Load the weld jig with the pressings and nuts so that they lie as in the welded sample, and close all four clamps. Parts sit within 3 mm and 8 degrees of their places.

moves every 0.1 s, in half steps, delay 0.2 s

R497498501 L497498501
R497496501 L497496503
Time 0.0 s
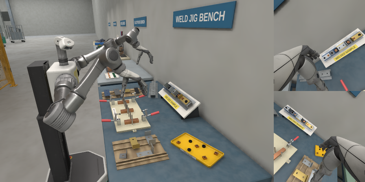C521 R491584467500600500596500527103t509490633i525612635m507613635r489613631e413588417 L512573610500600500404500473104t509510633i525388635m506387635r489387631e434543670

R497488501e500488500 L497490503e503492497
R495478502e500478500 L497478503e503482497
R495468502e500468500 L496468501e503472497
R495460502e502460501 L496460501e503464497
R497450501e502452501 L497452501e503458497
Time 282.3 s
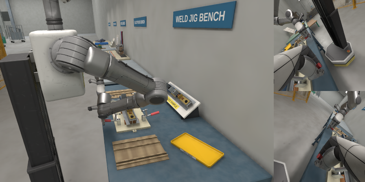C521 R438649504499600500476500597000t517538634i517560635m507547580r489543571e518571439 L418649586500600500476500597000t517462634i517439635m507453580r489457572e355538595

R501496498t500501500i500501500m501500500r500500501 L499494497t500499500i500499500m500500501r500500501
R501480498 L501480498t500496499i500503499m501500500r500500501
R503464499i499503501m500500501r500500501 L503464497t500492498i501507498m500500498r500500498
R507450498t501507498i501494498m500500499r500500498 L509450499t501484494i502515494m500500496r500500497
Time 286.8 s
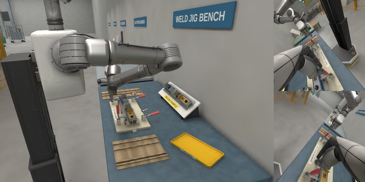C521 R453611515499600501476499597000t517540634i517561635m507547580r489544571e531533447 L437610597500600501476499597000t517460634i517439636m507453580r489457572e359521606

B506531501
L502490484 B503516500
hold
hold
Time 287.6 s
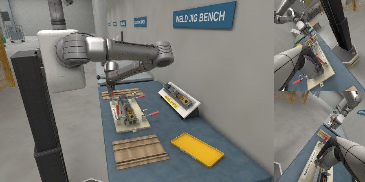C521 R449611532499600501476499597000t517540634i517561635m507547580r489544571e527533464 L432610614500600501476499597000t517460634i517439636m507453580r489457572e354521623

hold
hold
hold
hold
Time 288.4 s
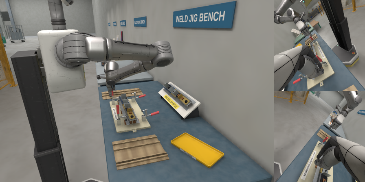C521 R450611534500600500475500597000t517540634i517561635m507547580r489544571e527532463 L433611615500600500475500597000t517460634i517439636m507453580r489457572e355523624

R607524488t499492500e521476437 L601522486t498509500i499491500
R610524489i500505500e516474444 L605524487
R609526488e512478449 L605526487
R609526488e510480455 L607526488
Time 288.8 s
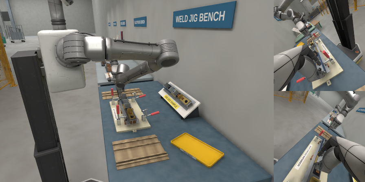C521 R468616532499600500475500597015t515529634i516573635m507547580r489544571e532529451 L450616614499600500475500597014t515471634i516428636m507453580r489457572e367538626

R609526488 L607524488
R610524489 L605524487
R610524489 L604524489
R610526489 L605526487
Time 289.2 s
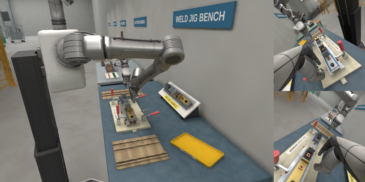C521 R491622530499600500475500597017t515527634i517575635m507547580r489544571e534525440 L473622612499600499476500597018t515473634i516426636m507453580r489457572e387551624

R608530490 L604530489e615526465
R603532491 L600534489
R586536491499502497500 L584536490
R569538491 L565538492
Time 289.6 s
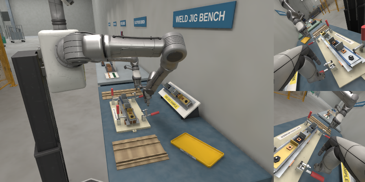C521 R515628529499600500475499597017t515527634i517575635m507547580r489544571e535522438 L495628610499600499476501597018t515473634i516426636m507453580r489457572e410559618

R543536494 L536534494503500497500
R518528496501500498500 L514528497
R503516497 L501516498
R499504497 L499504497
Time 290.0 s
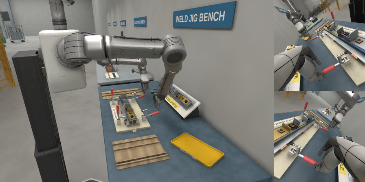C521 R530636527499600500476500597017t515527634i517575635m507547580r489544571e534525440 L510636608499600499476500597018t515473634i516426636m507453580r489457572e427562610

hold
hold
hold
R499514497 L496514499
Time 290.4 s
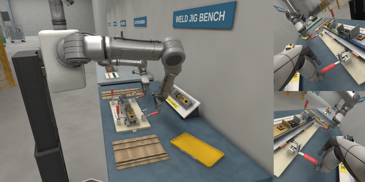C521 R531638527500600500476500597017t515527634i517575635m507547580r489544571e534527441 L511638608500600500476500597018t515473634i516426636m507453580r489457572e428563609

R499530497 L496530499
R498542499 L497540497
R498540499 L499538497
R497534497 L499532497
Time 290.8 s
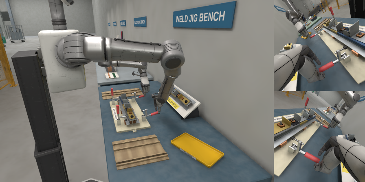C521 R531642527500600500476500597017t515527634i517575635m507547580r489544571e534530441 L510643609500600500476500597018t515473634i516426636m507453580r489457572e429565608

R497522497 L497520497
L497508497
R496502499 L497500497500500500500
hold
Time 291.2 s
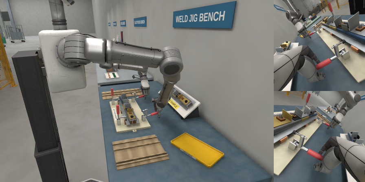C521 R531649527500600500476500597017t515527634i517575635m507547580r489544571e533537442 L511649609500600500476500597018t515473634i516426636m507453580r489457572e432568604

hold
Rm499500501
Rt501504500i500498500 Lt501495500i500505500
Rt501506500i500496500 Lt501494500i500507500
Lt501494500i501507500
Rt501504500i500496500 Lt501495500i501507500
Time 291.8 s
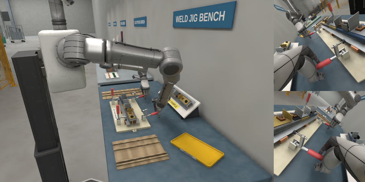C521 R531649527500600500476500597017t515528634i517574635m507547580r489544571e532537442 L511649609500600500476500597017t515472634i516427636m507453580r489457572e433568604

Rt501504500i500496500 Lt501496500i501507500
Rt501504500i500496500 Lt501496500
Rt501504500i500495500 Lt501495500
Rt501504500i500495500 Lt500497500i500502499
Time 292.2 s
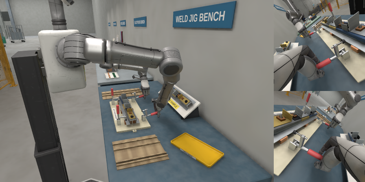C521 R531649527500600500476500597008t516534634i517570635m506547580r489544571e532537442 L511649609500600500476500597005t516465634i517436636m507453580r489457572e433568604

Rt501504500i500495500 Lt501496499i501506498r500500499
Ri500495500 Lt500498500i500500499r500500499
Rt500504499i500495499m501500500 Li500498500r499500500
Rt501510497i502490497m500500497r500500497 Li500498501
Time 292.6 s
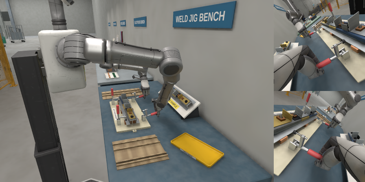C521 R531649527500600500476500597000t517539634i517564636m506547580r489544571e532537442 L511649609500600500476500597000t517461634i518441635m507453580r489457571e433568604

Rt500500501i500499500m500500501r500500501 Lt500495498i500505499m500500499r500500499
Rt500498501i500502501m500500501r500500501 Lt500499500i500500501m500500501r501500500
R498488499t500501499i499500500 L496490499
R496472499t501508497i501494498m500501498r500500497 L494472498t500501501r500500501
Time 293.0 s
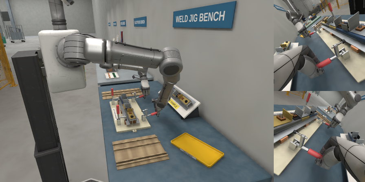C521 R531649527500600500476500597000t517542634i518558634m507547578r489544570e532537442 L511649609500600500476500597000t517459634i518441635m507453579r489457571e433568604

R491456497t500500499i500501501m500500501r500499500 L491456497i500499500
R487446495t500499500i500503501m500500501r500500501 L485444495e478476526
R481442493i499503501r500500502 L479442492i500501499
R476444491 L476444491t501498499i500502499
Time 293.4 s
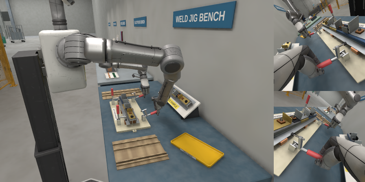C521 R530645527500600500476500597000t517541634i518558635m507547579r489543570e533533440 L510645609500600500476500597000t517461635i517438636m507453580r489457571e429566607

R470448489t501503500 L470448489t501497499
R465452490i500499499 L464452489i500503499
R461460490i500498499 L462458488t501496499
R461466490t501504500 L462466488t501496498i500504498
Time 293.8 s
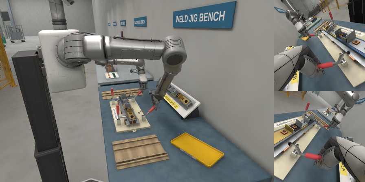C521 R526634526501600500476500597001t516538635i517563636m507547580r489543571e535524437 L505634607500600500476500597001t516462635i517437636m507453580r489456571e420562613

R464474489t501505499 L466474488t501496498
R467480490i500497499 L470478489i500504499
R472486490t501506498 L469484491t501496499
R472488490 L471484492
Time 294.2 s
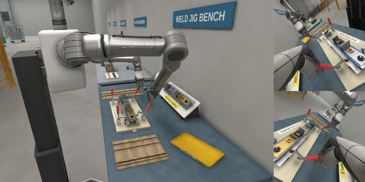C521 R518627524501600500476500597001t516538635i517563636m507547580r489543571e535520434 L498627606500600500476500597000t517461634i517439635m507453581r489456571e411559618

R471488492i500496499 L471486492i500504499
R473490492 L474490490
R481494493t501505498 L481494493t500500501i500499500
R491498495t500499500i500501500 L491498495t500502501
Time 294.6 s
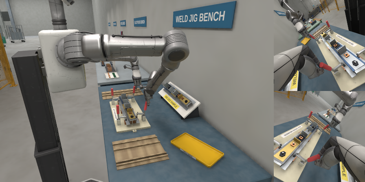C521 R513624523500600500476500597000t517540635i517562636m507547580r489543571e535520431 L492624604500600500476500597000t517458633i518441635m507453581r489456571e404557620

Rt500497501
Li500499501
Lt500501500
R499496497 L501496498
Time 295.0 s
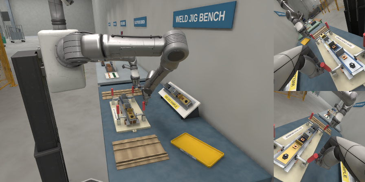C521 R510624522500600500476500597000t517542634i518560635m507547580r489543571e535520431 L490624604500600500476500597000t517459634i518440635m507453581r489456571e402557621

R503492497 L503492499
R505480498 L504482499e514488503
R503462499 L503468499
R507452481502506501500t499496500i499504501 L496456501500494500500t499503500i499497500
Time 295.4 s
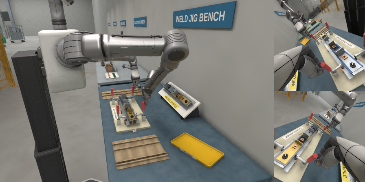C521 R511623522500600500476500597000t517541634i518560635m507547580r489543571e535519431 L490623604500600500476500597000t517460634i518439636m507453581r489456571e402557621

R517452453500516500500t499492500i499508501 L485452507500482500500t499506500i499493500
R528464423500526500500t498490500i499511500e495480413 L474460514500470500500t499509500i499490500
R536480407500534500500t498489500i499511500e491496397 L465474521500460500500t498511500i499489500
R541494400500538500500t498489500i499512500 L461486524500452500500t498511500i499489500
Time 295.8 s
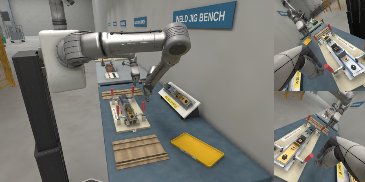C521 R513615519500600500481500598002t516537634i517564636m507547580r489543571e535512425 L490616605500600500470500595001t516462634i517437636m507453581r489456571e399552623

R541498398500538500500t498489500i499511500 L460492528501450498500t498511500i500489500
R541498398500536500500t498489500i500511500 L460496528501450498500t498511500i500489500
R541498398500536500500t498489500i500511500 L460496528500452500500t498511500i500489500
R541500400499538502500 L460498528500452500500t499508500i500492500
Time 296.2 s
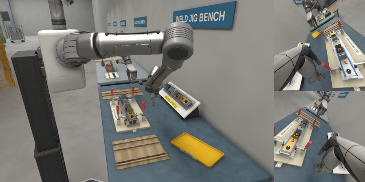C521 R521612499500600501507499600022t514524634i516578636m507547580r489543571e531513400 L482612610500600500441500581021t514475634i516423636m507453581r489456571e384547626

R541500400500538500500e457496419 L460498528501452498500
R541498400498536499500e455490424 L460498528501450498500
R543496401498536499500e452490427 L460496528500450500500
R541498400500538500500e449492430 L458496527500452500500
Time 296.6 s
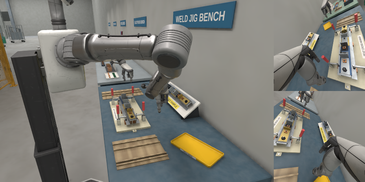C521 R530612478500600501534499594038t512513635i516589636m507547580r489543571e522514379 L474612617500600500416500555037t513486634i516412636m507453581r489456571e370540626

R541498400500538500500 L460498528500452500500
R541498400500536500500 L460498528500450500500
R543498401498536499500 L461498526501450498500
R543498401498536499500 L461498526501452498500
